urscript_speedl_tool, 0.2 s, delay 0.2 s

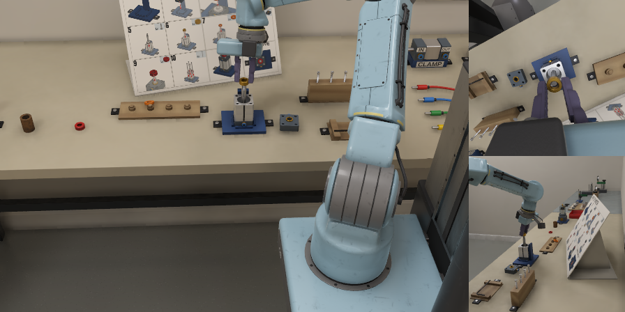R 40 758 1160, -5 94 -33, -99 0 13, 21. Camera 901, 1 66 75, 100 -1 0

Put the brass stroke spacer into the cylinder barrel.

speedl(in_tool([-0.008, 0.000, 0.022, 0.00, 0.00, 0.00]), a=5)
rq_move(255)
